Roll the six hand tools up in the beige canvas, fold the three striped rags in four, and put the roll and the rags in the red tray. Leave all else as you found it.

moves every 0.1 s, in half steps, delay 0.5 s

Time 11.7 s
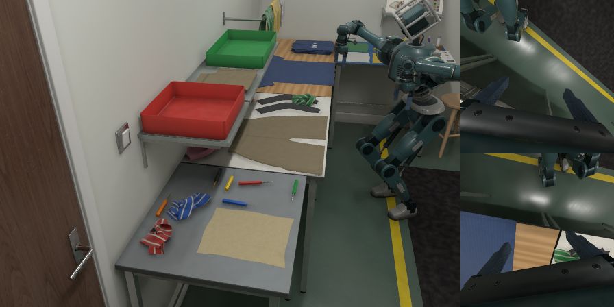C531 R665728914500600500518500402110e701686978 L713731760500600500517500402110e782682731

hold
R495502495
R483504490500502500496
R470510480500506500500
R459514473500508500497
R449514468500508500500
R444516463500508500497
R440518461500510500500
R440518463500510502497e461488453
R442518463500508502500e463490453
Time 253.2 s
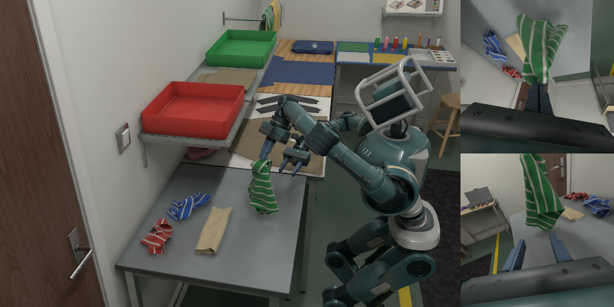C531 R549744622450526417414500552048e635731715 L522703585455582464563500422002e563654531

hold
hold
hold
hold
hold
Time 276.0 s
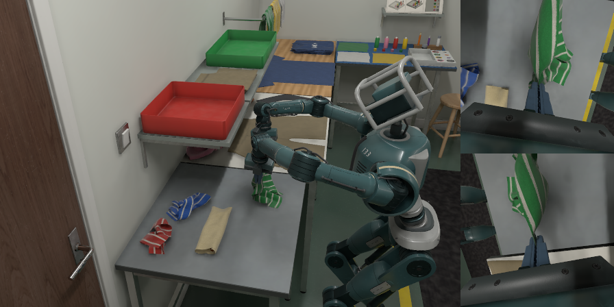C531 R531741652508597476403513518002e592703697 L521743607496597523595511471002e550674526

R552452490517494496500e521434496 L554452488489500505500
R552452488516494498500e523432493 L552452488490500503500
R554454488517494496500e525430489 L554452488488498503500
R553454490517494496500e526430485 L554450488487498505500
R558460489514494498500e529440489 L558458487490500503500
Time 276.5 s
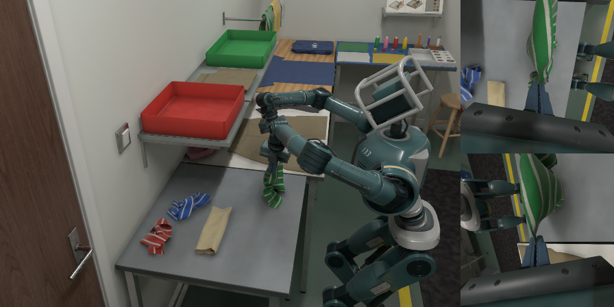C531 R546727648530593478407533513002e593691697 L535729603492598519592514465002e557663521

R562470487512496497500e529458497 L562466485492500503500
R564484485e527480509 L566480484494500501500
R566498486e528492517 L568496486
R560520487 L564518485
R550540490 L554536488
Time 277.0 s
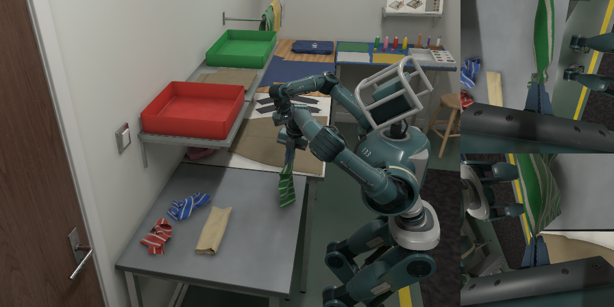C531 R560714645533594494407534513002e600672694 L550715600487599508592515464002e565652521

R527556493 L531554494
R508566497 L510568499e492506515
R500570500 L500574500
R500570500e489522505 L498572500
R498566500 L498566500
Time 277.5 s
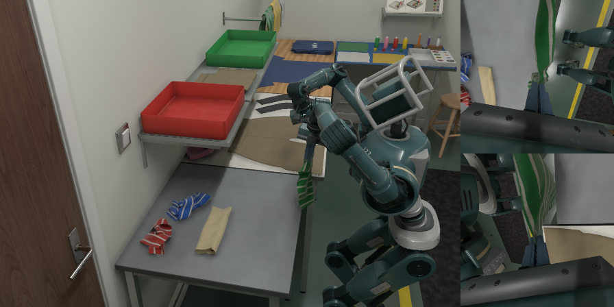C531 R578711641534594500407533513002e608666697 L568712595486599503592514464002e572646519

R500558500 L500558500
R500544500 L500546502
R500532500 L500532502
R500516500 L500516500
hold
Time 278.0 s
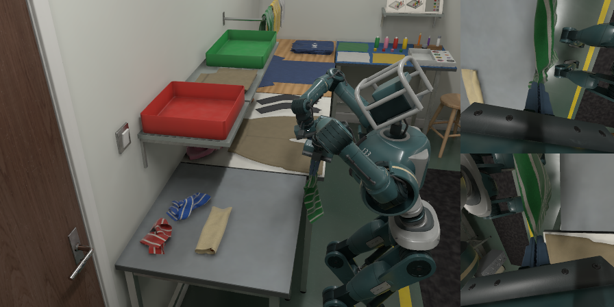C531 R581729640534594500407534514002e607672700 L572730595486599503592514464002e569648523

L500500498
hold
L500500500
hold
hold
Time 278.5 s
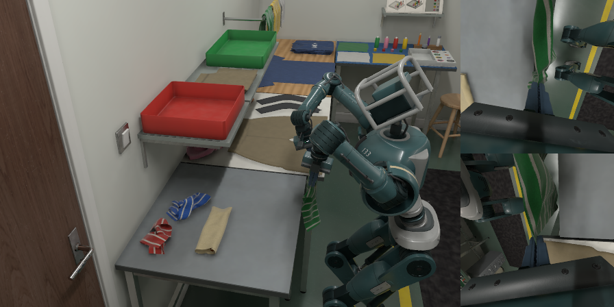C531 R581740640534594500407534514002e604677701 L572741595487599503592514464002e566651528

hold
hold
hold
hold
hold
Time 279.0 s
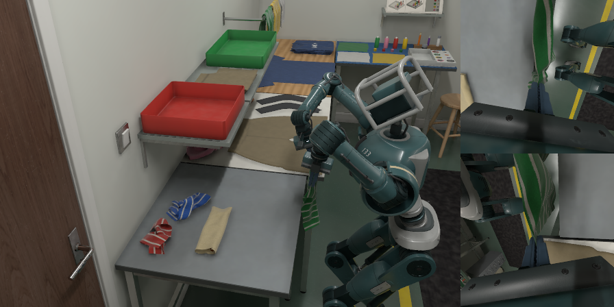C531 R581740640534594500407534514002e604677701 L572741595486599504592514464002e566651528

hold
hold
hold
hold
hold
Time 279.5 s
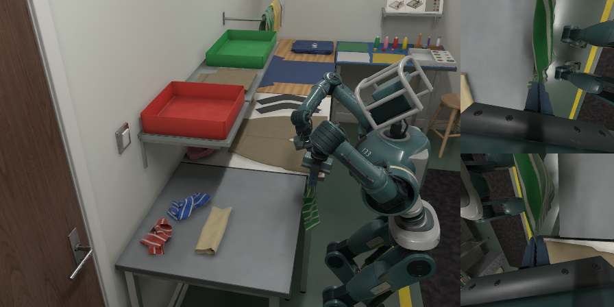C531 R581740640534594500407534514002e604677701 L572741595486599504592514464002e566651528

hold
hold
hold
hold
hold
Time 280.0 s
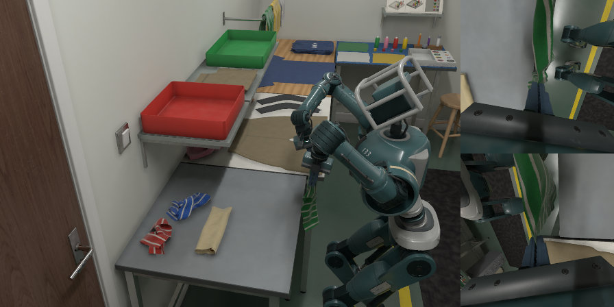C531 R581740640534594500407534514002e604677701 L572741595486599504592514464002e566651528

hold
hold
hold
hold
hold
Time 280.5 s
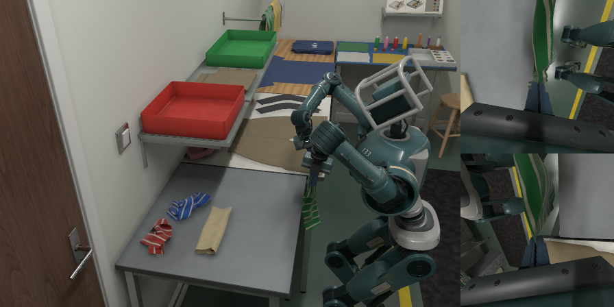C531 R581740640534594500407534514002e604677701 L572741595486599504592514464002e566651528

hold
hold
hold
R500500500500498500500 L498500498
R500500502 L498500496
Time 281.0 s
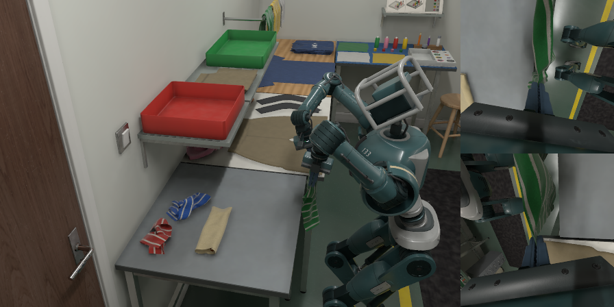C531 R581740640534594500407534514002e604677701 L572741595486599504592514464002e566651528

R500500504 L498500496
R502500504 L498500496
R501500506500500498500 L498500496
R501500506 L498500496
R501500506 L499500494
